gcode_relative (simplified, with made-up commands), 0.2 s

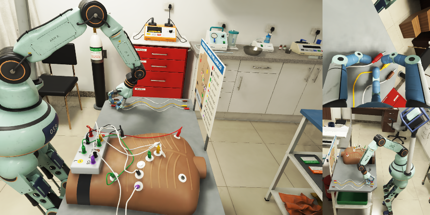R 332 239 11, -51 2 -86, -40 88 25, 25, tips 0 -21 133, 17 11 133, -18 10 133. Base. Camera 538 -828 631, 5 86 -50, 100 -2 6

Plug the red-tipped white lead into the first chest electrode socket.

G91 G1 X-0.5 Y0.2 Z-4.9 A0.0 B0.0 C0.0 S25.6
